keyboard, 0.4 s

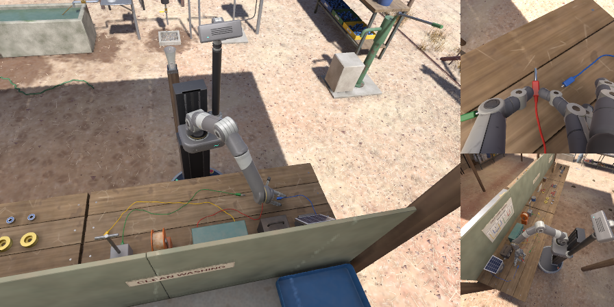R 306 1486 860, 25 83 50, 90 -1 -43, 8, tips 0 -19 175, 30 113 167, 0 12 177, -30 105 172. Camera 1554, 4 79 62, 100 -6 0

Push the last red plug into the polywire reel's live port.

> a91 r52 s31 k3 e14 j2 x8 thumb 0 4 -4 index 0 -10 6 middle 0 -6 -5 ring 0 2 0
